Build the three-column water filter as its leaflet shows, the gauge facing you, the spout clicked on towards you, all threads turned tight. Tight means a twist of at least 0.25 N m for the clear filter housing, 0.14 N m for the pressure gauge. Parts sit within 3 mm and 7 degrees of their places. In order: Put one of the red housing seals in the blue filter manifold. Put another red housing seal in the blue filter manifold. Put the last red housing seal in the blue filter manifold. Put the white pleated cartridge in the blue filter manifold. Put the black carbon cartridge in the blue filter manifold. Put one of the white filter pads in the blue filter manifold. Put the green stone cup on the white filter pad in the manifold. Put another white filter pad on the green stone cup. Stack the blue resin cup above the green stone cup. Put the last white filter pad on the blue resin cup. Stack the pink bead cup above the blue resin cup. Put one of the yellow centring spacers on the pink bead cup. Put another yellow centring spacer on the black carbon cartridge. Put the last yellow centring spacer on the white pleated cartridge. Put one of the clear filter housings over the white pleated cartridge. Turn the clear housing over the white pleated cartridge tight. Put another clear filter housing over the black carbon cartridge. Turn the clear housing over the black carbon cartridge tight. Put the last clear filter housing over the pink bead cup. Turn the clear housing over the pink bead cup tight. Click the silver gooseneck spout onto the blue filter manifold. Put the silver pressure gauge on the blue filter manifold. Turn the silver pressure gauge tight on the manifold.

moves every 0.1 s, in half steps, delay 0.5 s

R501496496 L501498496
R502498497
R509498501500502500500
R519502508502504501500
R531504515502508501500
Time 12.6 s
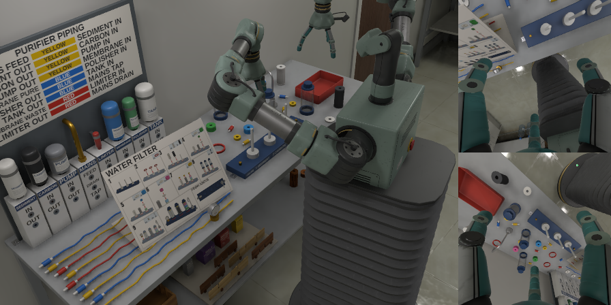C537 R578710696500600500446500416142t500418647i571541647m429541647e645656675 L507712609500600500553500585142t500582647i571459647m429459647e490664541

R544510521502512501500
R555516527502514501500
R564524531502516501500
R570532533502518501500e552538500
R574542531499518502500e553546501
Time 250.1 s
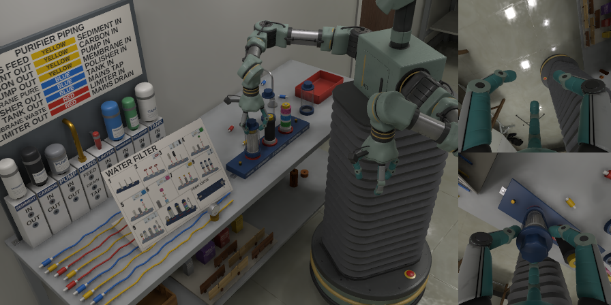C537 R506761639499600500567501574051t500466646i529518646m472515646e525698707 L588723510499600500416499555069t500543647i537479647m463479647e652689493

R501498508502634500500
R501498506502634500500
R503498508500634500500t500519493i476482488m527487488
R503496508500634500500
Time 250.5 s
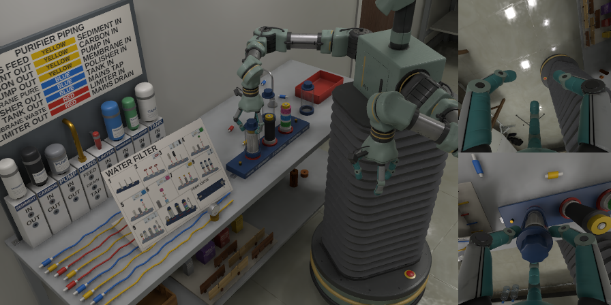C537 R506761639499600500599501490051t500466646i529518646m472515646e525705707 L588723510500600500417499555069t500543647i537479647m463479647e652689493

R503498506500634500500
R503498506500634500500
R505496506500608500500
R505496506500562500500
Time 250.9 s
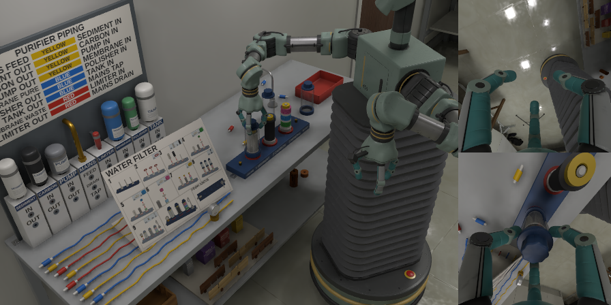C537 R506762639500600501559501419051t500467646i529519646m472516646e525710706 L588723510499600500417499555069t500543647i537479647m463479647e652689493

hold
hold
Ri473483487m524485488
R504496504502500498500
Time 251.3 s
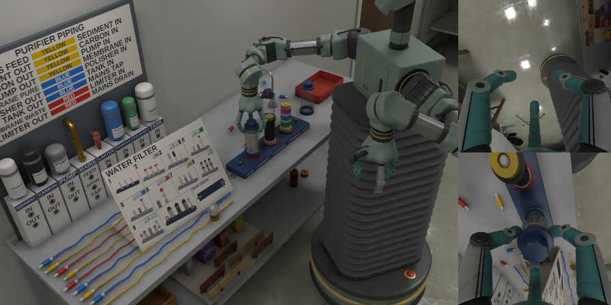C537 R506762639500600501489501401051t500467646i530518646m473517646e525715706 L588723510499600500417499555069t500543647i537479647m463479647e652689494

hold
hold
hold
Rt500510497i485491495m513492495
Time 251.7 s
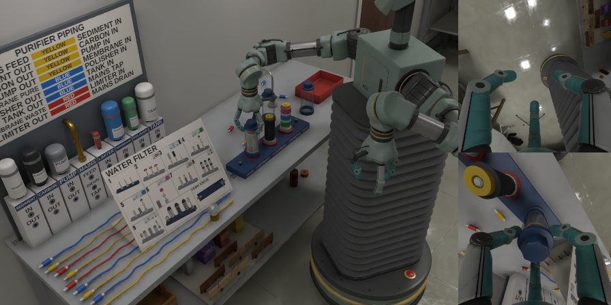C537 R506762639500600500462500407051t500467646i531518646m473517646e525717705 L588723510499600500417499555069t500543647i537479647m463479647e652689494

Rt500499500i499500500m501500500
Rt500498500i501501500m499501500
R504498504500498500500t500497500i502501500m498501500
R504498504t500497500i503501500m497501500
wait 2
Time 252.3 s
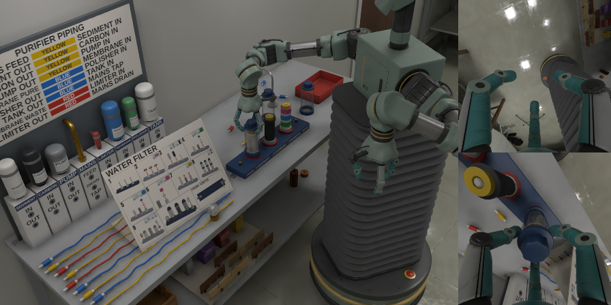C537 R506762639501600501462501408052t500466646i531519646m472517646e525717705 L588723510499600500417499555069t500543647i537479647m463479647e652689493

Ri500499500
R500498502500476500500e500502496
R502498502500430500500m498501500
R502498502500390500500t500499500
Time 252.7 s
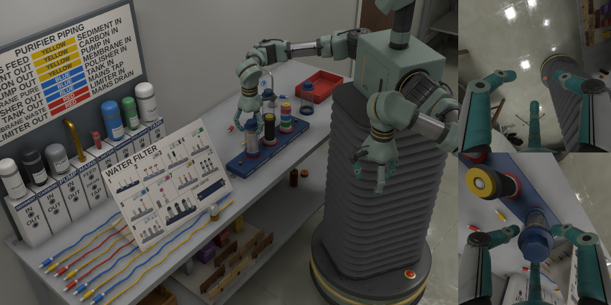C537 R506762639501600501462501407060t500463646i534520646m469519646e525716705 L588723510499600500417499555069t500543647i537479647m463479647e652689494

R502496502500372500500t500498501m498501500
R502496502498368500500i501501500m498501500
R502496502498368500500
R500498504500368500500t500499500m499500500
R500498504500368500500
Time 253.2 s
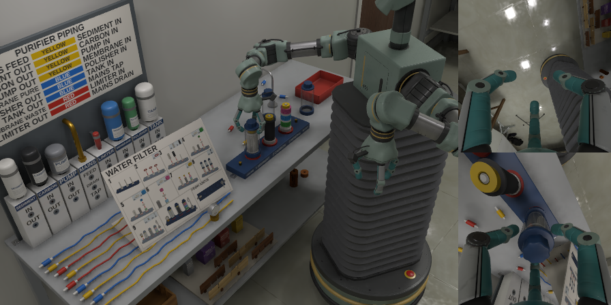C537 R506762639501600501487501401060t500463646i534520646m468519646e525715705 L588723510499600500417499555069t500543647i537479647m463479647e652689494

R500498504500368500500
R502498502500368500500
R502498502500368500500
R502496502500368500500
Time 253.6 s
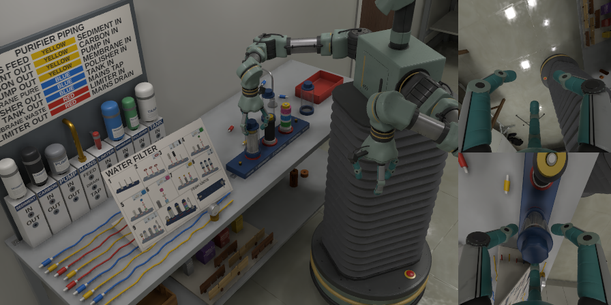C537 R506761639500600501564501423063t500461647i534520646m466520646e525708706 L588723510499600500417499555069t500543647i537479647m463479647e652689493

R502496504500368500500
R502496504498366500500
R502498504498366500500
R502498502500366500500
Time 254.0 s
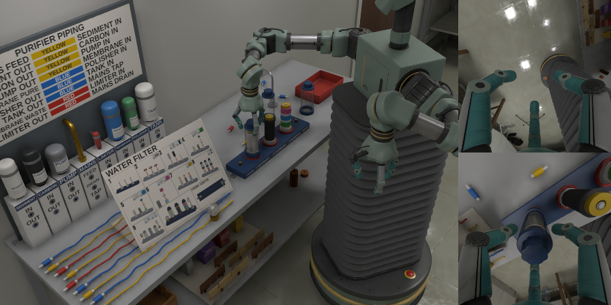C537 R506762639499600501600501496064t500460647i535520646m466520646e525702707 L588723510499600500417499555069t500543647i537479647m463479647e652689493

R500498502500368500500e499486492
R500498502500368500500
R500498504500368500500
R502498504500368500500
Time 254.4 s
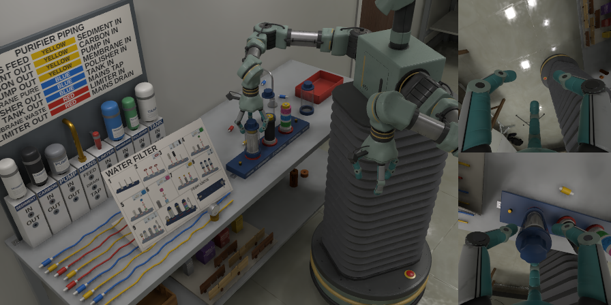C537 R506762639499600500570501572064t500460647i535520646m466520646e525697708 L588723510499600500417499555069t500543647i537479647m463479647e652689493

R502496502500368500500
R502496502500368500500
R500498502500366500500
R500498502500366500500
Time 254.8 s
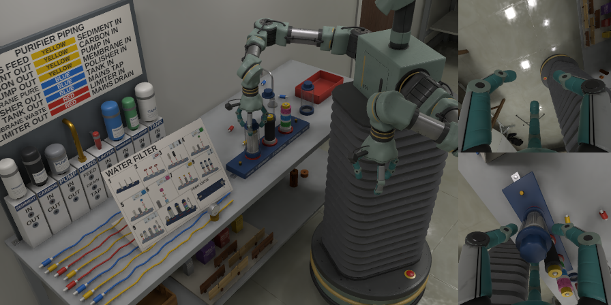C537 R506762639500600499504501600064t500460647i535520646m466520646e525695707 L588723510499600500417499555069t500543647i537479647m463479647e652689493

R500498502500392500500
R502496504500438500500
hold
hold
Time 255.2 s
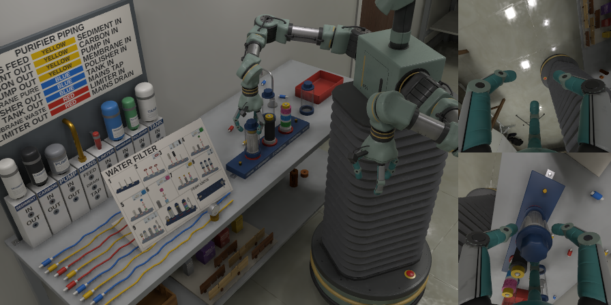C537 R506761639500600499422501562064t500460647i535520646m466520646e526690706 L588723510499600500417499555069t500543647i537479647m463479647e652689493

hold
R500498502500500500500t500504500i497498500m503498500
Rt500511500i490494500m509495500
Rt500506499i493496499m507496499
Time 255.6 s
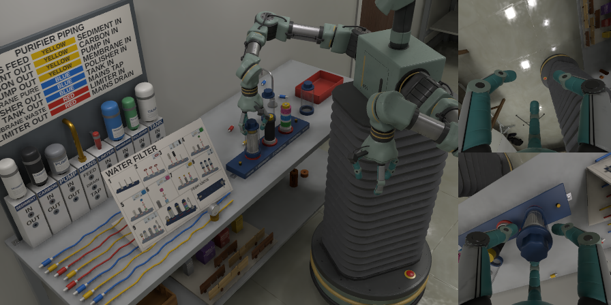C537 R506761639501600500400501509064t500460647i535520646m466520646e526688706 L588723510499600500417499555069t500543647i537479647m463479647e652689493

Rt500499500i498499500m502499500
Rt500505499i495497499m504498499
Rt500514496i485490495m514492495
Rt500523493i475485489m524486490
Rt500524491i472483486m526485487
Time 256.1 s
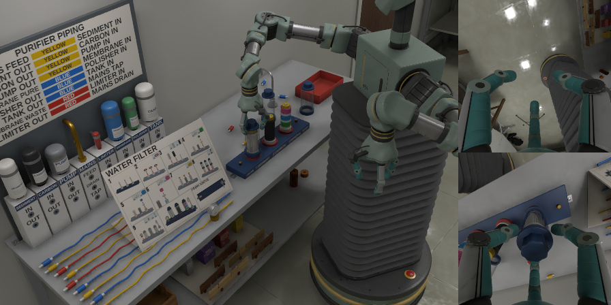C537 R506761639501600500400501508058t500463647i532519647m468518646e526688706 L588723510499600500417499555069t500543647i537479647m463479647e652689493

R502498502500508500500
R502498502500546500500m525485488
R502498502498590500500
R502498504498622500500
R500498504500632500500
R500498502500634500500
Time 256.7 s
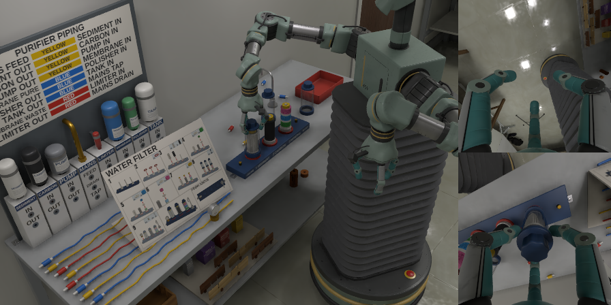C537 R506762639501600500400501508051t500466646i530518646m473516646e526688706 L588723510499600500417499555069t500543647i537479647m463479647e652689493

R500498502500634500500
R500498504500632502500
R498498504500632502500
R498498504500634500500
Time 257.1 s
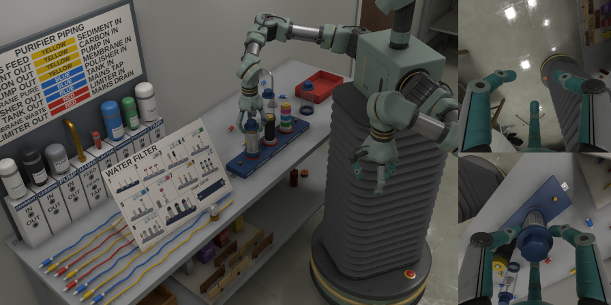C537 R506762639501600499419501559051t500466646i530518646m473516646e526691707 L588723510499600500417499555069t500543647i537479647m463479647e652689493

R498498504500634500500e498530502
R498498504500634500500i474482488
R499498506500634502500
R499498506500634502500
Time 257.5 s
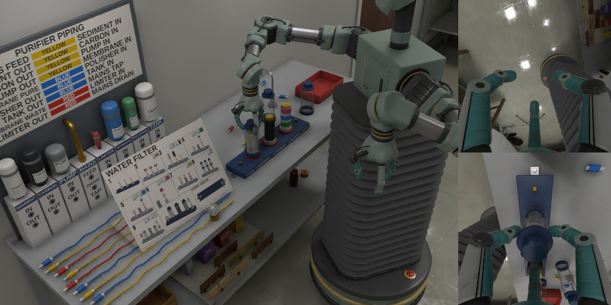C537 R506762639500600499490501599051t500466646i529518646m472516646e525694707 L588723510499600500416499555069t500543647i537479647m463479647e652689493

R499498506500634502500
R499498506500634500500
R499498506500632500500
R501498508500632500500i475481487
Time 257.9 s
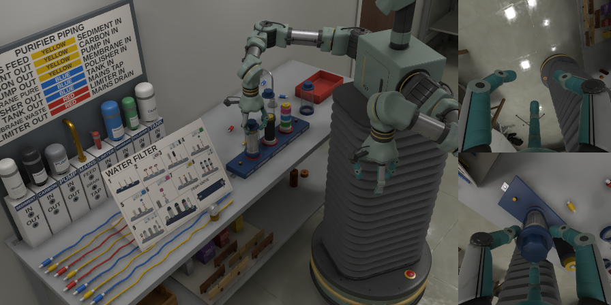C537 R506762639500600499567501574051t500466646i529518646m472516646e525699707 L588723510499600500417499555069t500543647i537479647m463479647e652690494

R501498508502634500500
R501498508502634500500
R501498508500634500500e499536488
R503498508500634500500e501540492
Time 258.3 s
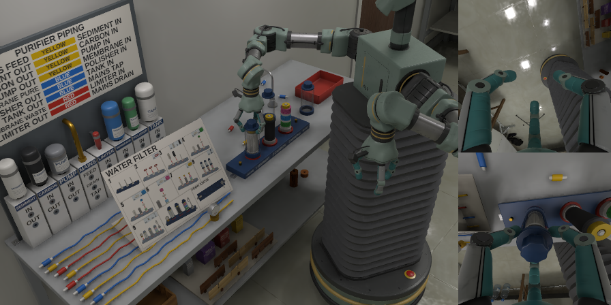C537 R506762639499600500600501500051t500466646i529518646m472516646e525704707 L588723510499600500416499555069t500543647i537479647m463479647e652690494

R503498508500634500500e501540488
R503498506500634498500i475480487m526485487
R503498506500626500500
R505498506500586500500
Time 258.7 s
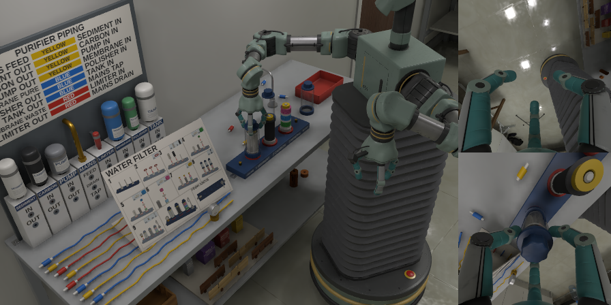C537 R506762639500600501567501426051t500466646i529518646m472516646e525709706 L588723510499600500416499555069t500543647i537479647m463479647e652690494

R505498506502542500500
hold
hold
hold
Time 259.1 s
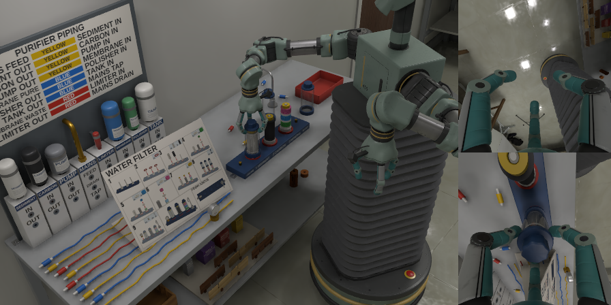C537 R506762639500600501500501400051t500467646i529518646m473517646e525715706 L588723510499600500416499555069t500543647i537479647m463479647e652689494

R502498504500500500500
hold
hold
hold
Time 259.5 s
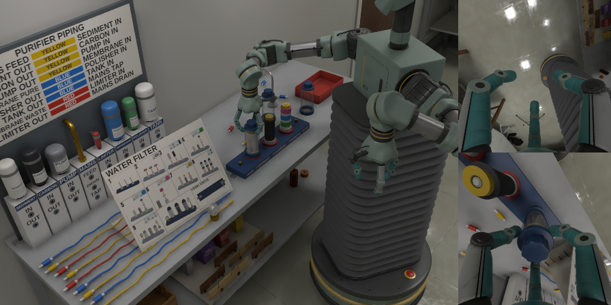C537 R506762639501600501462501408051t500467646i530518646m473517646e525717705 L588723510499600500417499555069t500543647i537479647m463479647e652690494

Rt500514496i483488494m515490494
Rt500502499i497498499m503498499
Rt500499500i501500500m499501500
Rt500498500i502501500m498501500
Rt500497500i503501500m497501500
R502498502t500496500i503501500m497501500
Rt500497500
Rm497501500
R502498502500482500500t500499500
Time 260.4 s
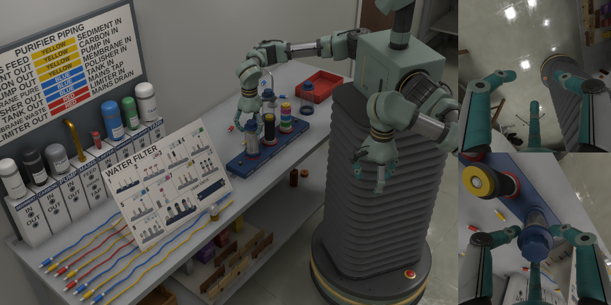C537 R506762639501600501461501408055t500465646i532519647m472518646e525717705 L588723510499600500417499555069t500543647i537479647m463479647e652690494

R502498504500438500500m497501500
R502496504500398500500
R504496504500374500500
R502496502500368500500
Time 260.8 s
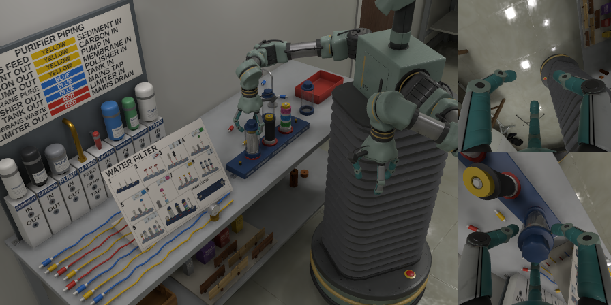C537 R506762639501600501462501408061t500462646i534520647m469519646e525717705 L588723510499600500417499555069t500543647i537479647m463479647e652690494

R502498502500368500500
R502498504500368498500
R502498504500368498500
R500496504500368500500
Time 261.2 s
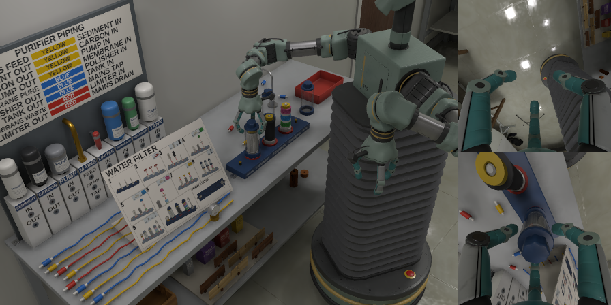C537 R506762639500600501503501400064t500461646i535520647m466520646e525713706 L588723510499600500417499555069t500543647i537479647m463479647e652690494

R500496502500368500500
R502498502500368500500
R502498502500366500500
R502498504498366500500
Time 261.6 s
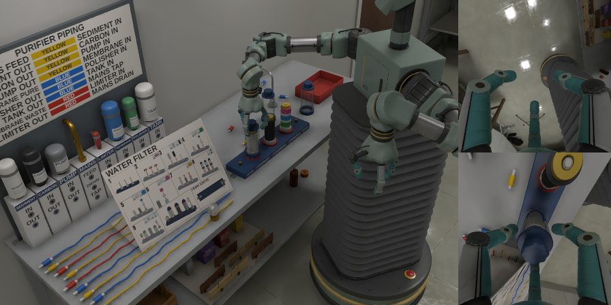C537 R506762639500600501576501435064t500461646i535520647m466520646e525707707 L588723510499600500417499555069t500543647i537479647m463479647e652690494

R502498504498368500500
R502498504500368500500
R502498502500368500500
R500496502500366500500
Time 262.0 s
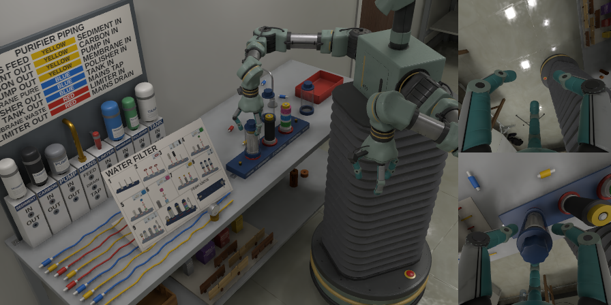C537 R506762639499600501599501513064t500461646i535520647m466520646e525701707 L588723510499600500417499555069t500543647i537479647m463479647e652690494

R500496502500368500500e499488494
R500496504500368500500
R502498504500368500500
R502498504500366500500
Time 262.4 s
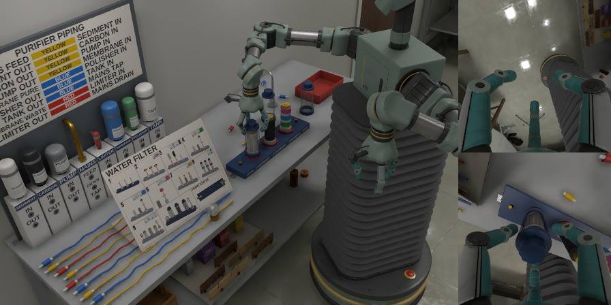C537 R506762639499600500557501582064t500461646i535520647m466520646e525696707 L588723510499600500417499555069t500543647i537479647m463479647e652690494

R502498502500366500500
R502498502500384500500
R500498502500428500500
hold
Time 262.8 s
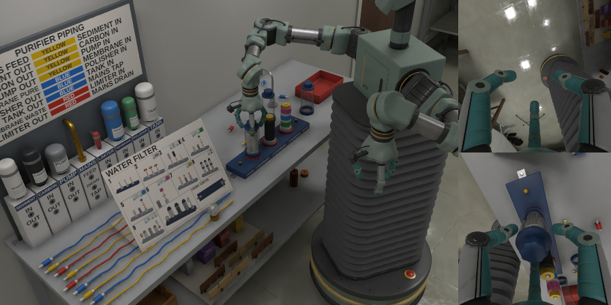C537 R506762639500600499477501597064t500461646i535520647m466520646e526693707 L588723510499600500416499555069t500543647i537479647m463479647e652689493

hold
hold
Rt500502500i498499500m501499500
Rt500510500i490495500m509495500
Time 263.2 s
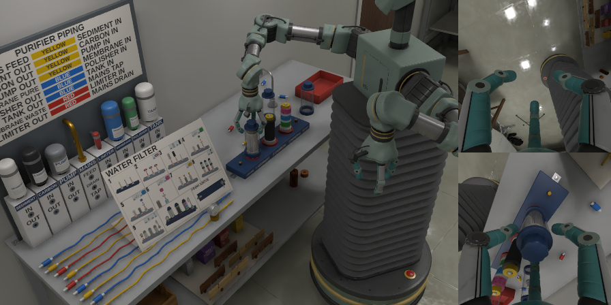C537 R506762639500600499415501553064t500461646i535520647m466520646e526690706 L588723510499600500417499555069t500543647i537479647m463479647e652689493

Rt500504500i494497499m505497500
Rt500510497i486492495m514492496
Rt500517493i479487490m520488491
Rt500521492i475485488m524486489
R502496504500502500500m522487490
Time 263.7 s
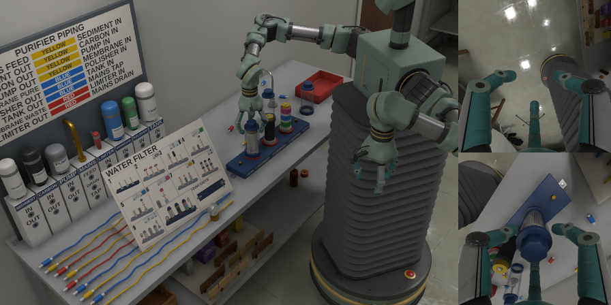C537 R506762639500600499412501547064t500461646i535520647m466520646e526690706 L588723510499600500416499555069t500543647i537479647m463479647e652689493

R502496504498536500500
R502496504498582500500
R502496504500618500500m521486490
R502496504500630500500
